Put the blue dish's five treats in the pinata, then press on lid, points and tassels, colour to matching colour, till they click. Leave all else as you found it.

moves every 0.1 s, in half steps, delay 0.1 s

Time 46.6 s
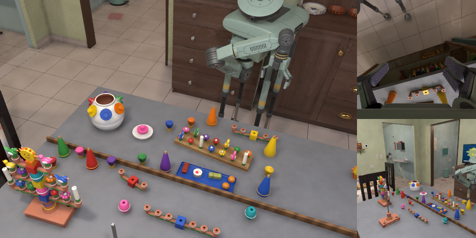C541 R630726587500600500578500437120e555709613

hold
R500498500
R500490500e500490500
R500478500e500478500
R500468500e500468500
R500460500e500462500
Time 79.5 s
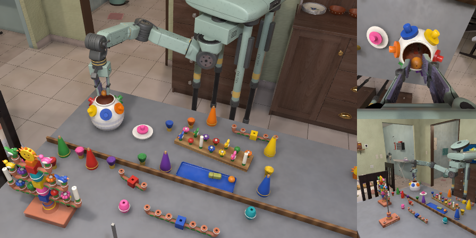C541 R421719550501600500401501515026e460680628

R501500498499500502500
hold
R500500500
hold
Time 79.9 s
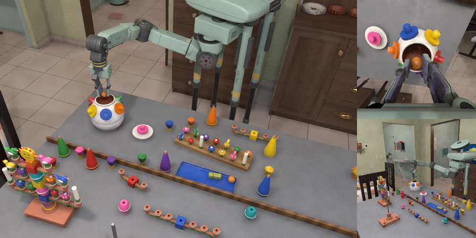C541 R421720550500600500401500515026e460680628

hold
R500518500
R501540498
R500562500501500498500
R500574500
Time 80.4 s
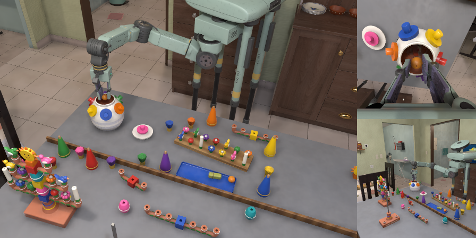C541 R421726549500600500401500515026e460682629

R500580500
R500576500
R500556500
R500538500500500500505
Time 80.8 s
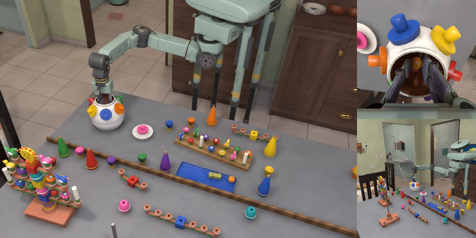C541 R421742550501600500401501515026e458690631

R500518500
hold
hold
hold
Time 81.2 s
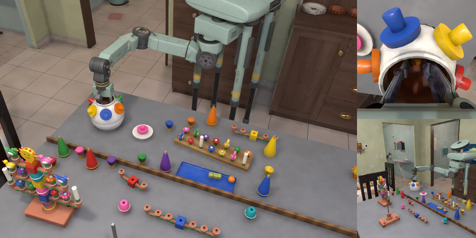C541 R421746550501600500401501515032e458693631

hold
hold
hold
hold
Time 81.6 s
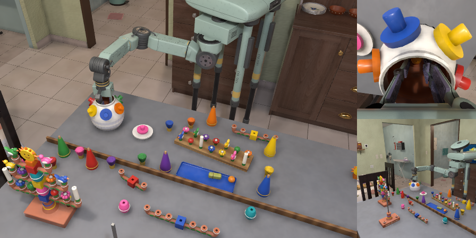C541 R421746550501600500401501515032e458693631

R500480500
R500458500
R501432498
R501416498
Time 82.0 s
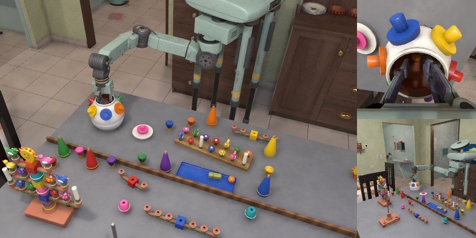C541 R421740550501600500401501515032e458691631

R501404498
R508408497500500500512
R539430477502500501500
R576462455504498500500
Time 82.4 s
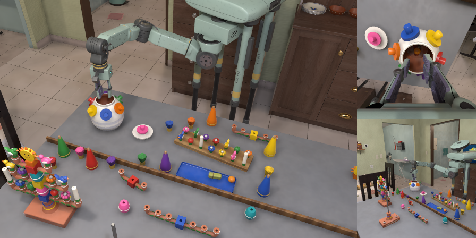C541 R423720549500600500401500516034e460681628

R597486439
R606498434503500499500
R610506434
R611510432
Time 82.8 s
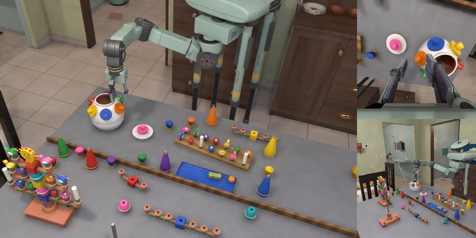C541 R444717536500600503401500515044e461676622

R609510431e500500444
R608510433
R609512431
R609512431
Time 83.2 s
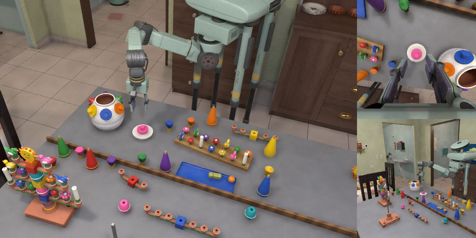C541 R467719521500600503401500515044e461675610

R611512432499498497500
R606512434
R608514433
R606514432
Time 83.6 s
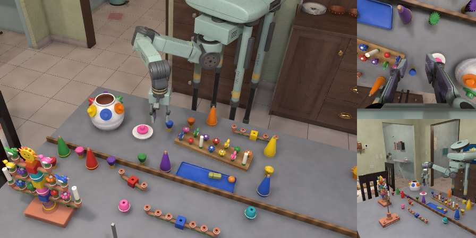C541 R491722507501600503401501514044e465673593

R611514432
R606514432
R606514432497500501500
R606516432
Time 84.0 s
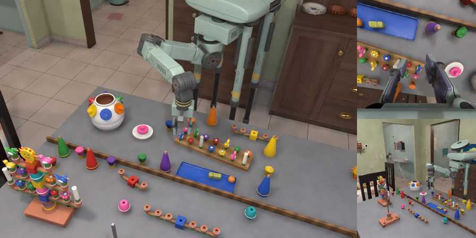C541 R515725492501600503401501514044e473673573

R607516435
R606518434
R606520432
R609522431496500500500
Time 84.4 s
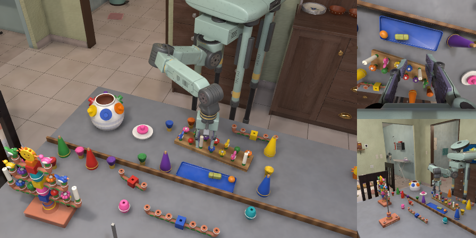C541 R538729477500600503401500514044e487674555

R604526433496502500500
R600532436
R577544451497502501500
R552552467
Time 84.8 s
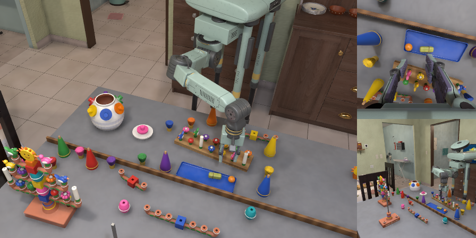C541 R560735464500600502401500515044e507678539

R525550480496500500500
R506538491
R500520500
R497508501
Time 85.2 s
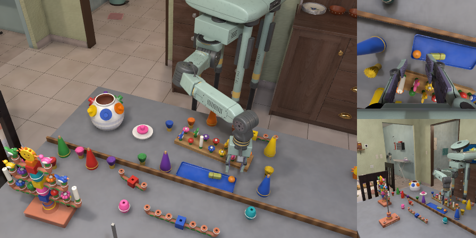C541 R565744461499600500401499515044e513684534

R498500499
hold
hold
R498522499
R498546499
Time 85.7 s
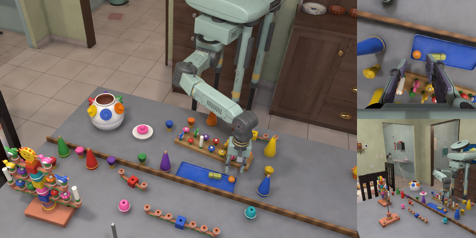C541 R565745461500600500401500515044e513684534

R498560499501502498500
R498560499
R498548499500500500500
R499532502
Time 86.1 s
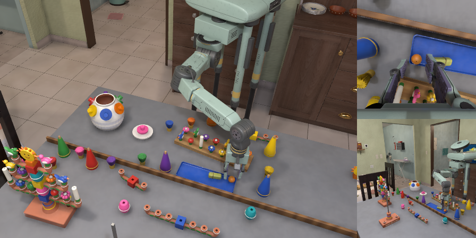C541 R565756460500600500401500516044e512689533

R502514501
R500504500
hold
R500500500500500500481
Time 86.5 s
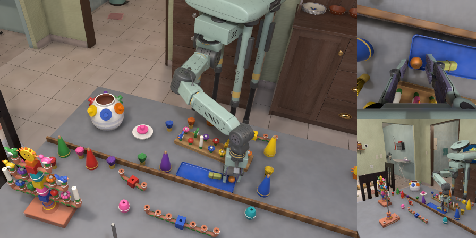C541 R565760460500600500401500516044e511691533

hold
hold
hold
hold
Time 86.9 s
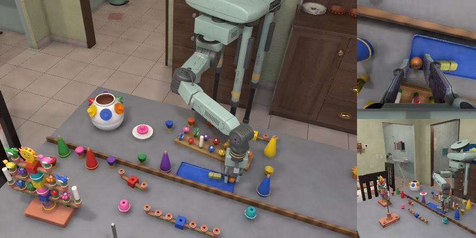C541 R565760460500600500401500516029e511691533

hold
hold
hold
R500478500
R497454501
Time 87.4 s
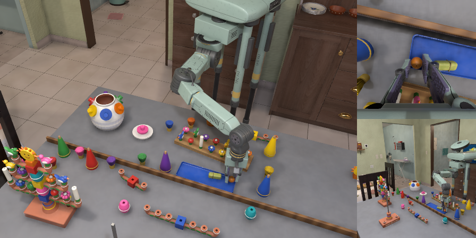C541 R565760460500600500401500516027e511691533

R485432511501500496500
R464422525503500493500
R433434545505498493500
R407450560504498495500
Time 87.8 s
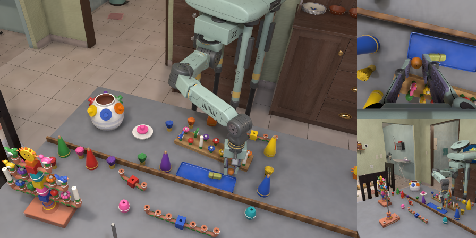C541 R561747463503600501401502516027e507685536

R394462568
R390466571501500498500
R390468571
R390470571
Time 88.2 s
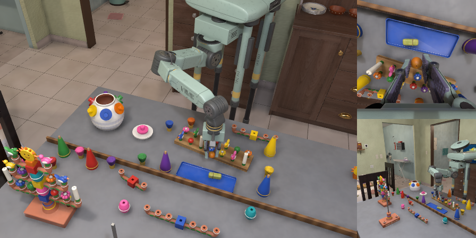C541 R540738477505600502401505515027e488679552

R389472570e432490589
R389472570e438496592
R387474569
R389474568
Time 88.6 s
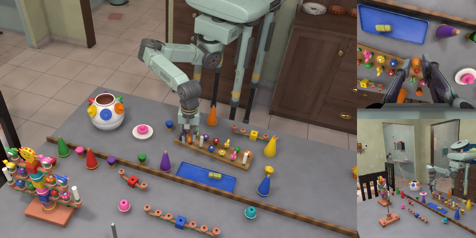C541 R516731492505600501401505515027e472676572

R389474570499498502500
R389474570
R389476570
R389476568
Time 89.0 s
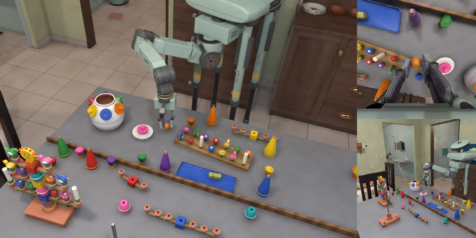C541 R492725507505600500401504514027e464675592

R389476568501500503500
R389476568
R387476569499500502500
R389478568499500502500
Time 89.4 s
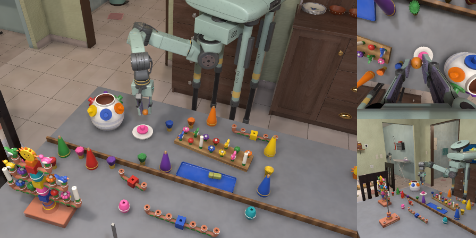C541 R468720522504600500401504514027e461676610

R387480569
R387480569500500504500
R385482568
R393488565500502504500
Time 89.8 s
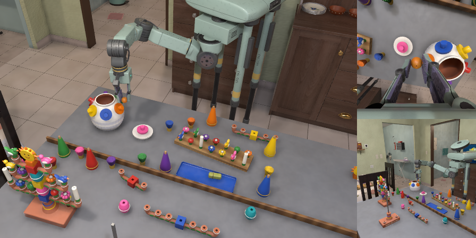C541 R444715537503600499401503514027e461676622

R405504555
R426518542501502503500
R456530524
R484532507
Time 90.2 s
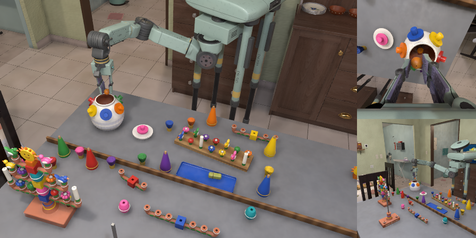C541 R423716549502600499401502515027e461678627

R499520497501500503500
R501508498
hold
R500500500
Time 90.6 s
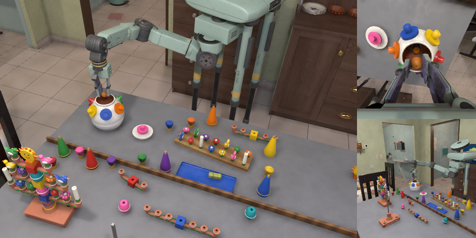C541 R421720550501600500401501515027e460680628

hold
hold
R501518498499500502500
R501538498
R500560500
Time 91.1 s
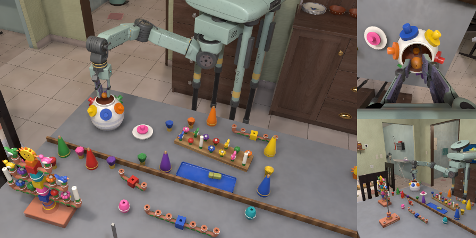C541 R421723549500600500401500515027e460681629

R500570500
R500578500
R500572500
R500556500
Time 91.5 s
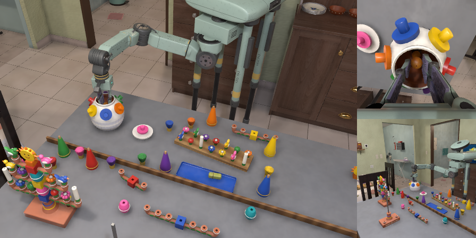C541 R421738549500600500401500515027e459688631

R500536500500500500505
R500516500
hold
R500500500
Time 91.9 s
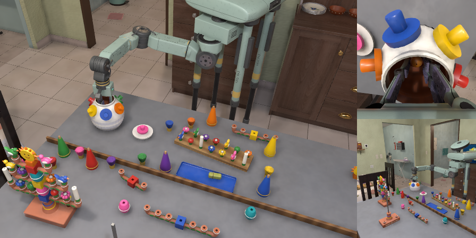C541 R421745549500600500401500515032e458692632

hold
hold
R500478500
R500452500
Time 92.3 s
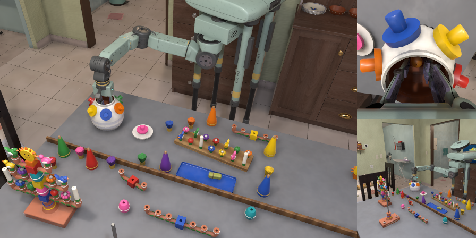C541 R421744549500600500401500515032e458692632

R500426500
R503410499
R506400496501496503500
R518406488501488503504
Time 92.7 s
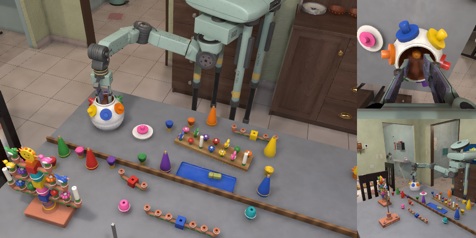C541 R421727549499600500401499515032e459685630

R553436465502476505500e505472476
R591468439504464506500
R608494427505462504500
R614502423504462501500
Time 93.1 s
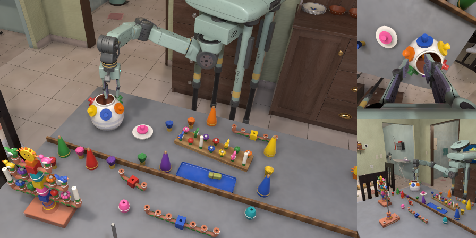C541 R435716540495600501400495495036e461678625

R611506426504466501500
R614508423504468500500
R612508424504470500500
R612510424503470499500
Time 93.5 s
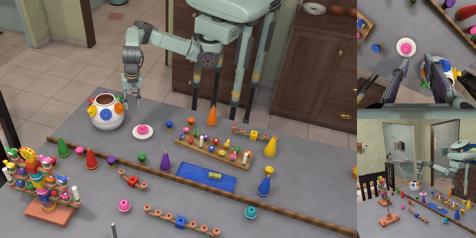C541 R459717524494600503405495470036e461675612

R611512426503470497500
R614512424503470497500
R609512425503470497500
R612514424503470497500
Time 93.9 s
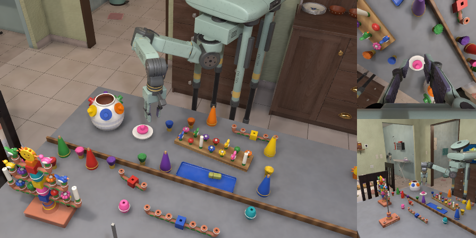C541 R484719508494600505414497449036e464675593

R611516426503470497500
R608516427501468496500
R612518424501466496500
R611520426501466496500
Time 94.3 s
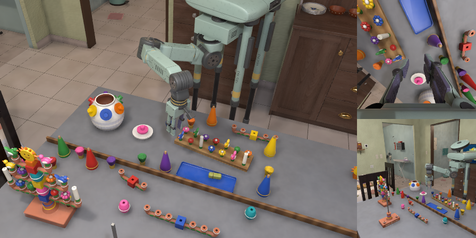C541 R508722491495600506428500430036e473676571

R611524426500464496500
R611528426498462495500
R608536427498456495500
R602546433496452494500
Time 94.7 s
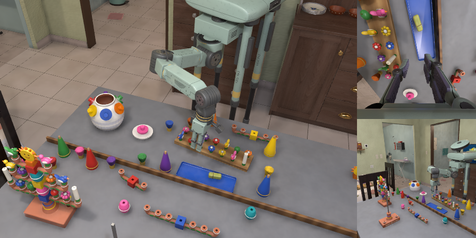C541 R532728476496600506450503414036e488680551

R581558446492454493500
R553566463490460492500
R524558482491476494500
R507542492495490496500
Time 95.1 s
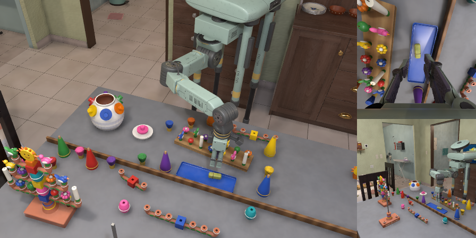C541 R547741466499600501480501402036e499687540

R501522498
R498508499500500500500
hold
hold
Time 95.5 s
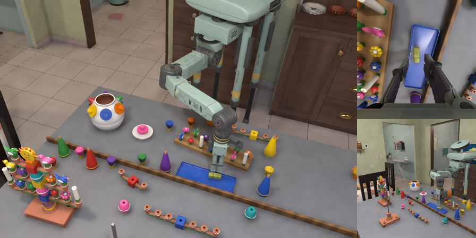C541 R548745465500600500482500402036e498691540

hold
R497522501
R496546500
R496562500
R500560500498500499500
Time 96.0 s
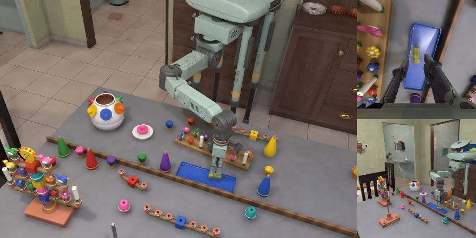C541 R547749465500600500482500402036e497693540

R500546500
R500532500
R500516500
hold
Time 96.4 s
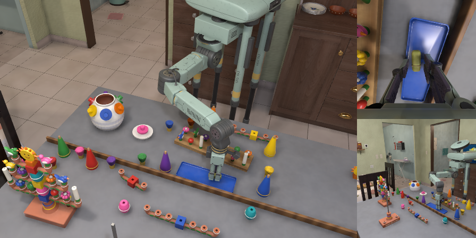C541 R547760465500600500482500402036e496698540

hold
R500500500500500500483
hold
hold
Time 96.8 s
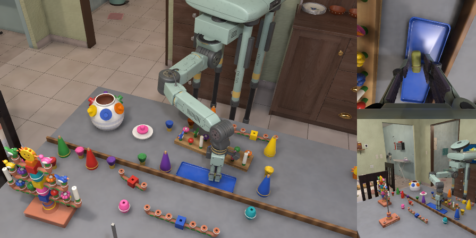C541 R547760465500600500482500402031e496698540

hold
hold
hold
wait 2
R500478500
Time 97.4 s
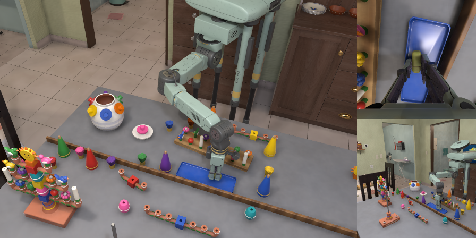C541 R547760465500600500482500402021e496698540

R497454501
R487428510499502497500
R472416523500506496500
R440424543500508494500
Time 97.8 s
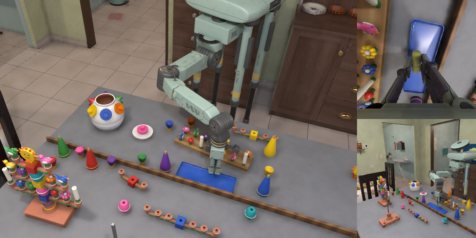C541 R546749467501600499480499402021e495694541

R412440560500510494500
R398452567501508496500e421488581
R394458572501506496500
R393464574503504497500
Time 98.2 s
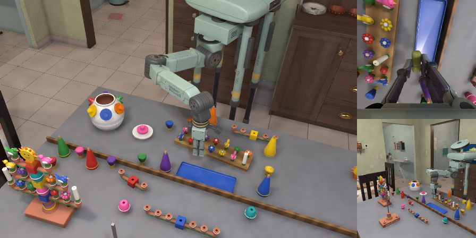C541 R527736479505600498475500403021e481688555

R392466573503504499500
R390466573503504499500
R392468573503504499500
R392468573503504499500
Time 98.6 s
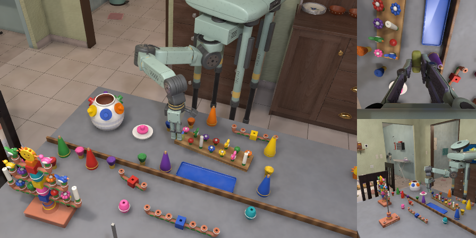C541 R504729495506600499472501404021e467686575

R389470574e473472597
R392470573503502499500e483464592
R392472573503504499500e486482585
R393474570
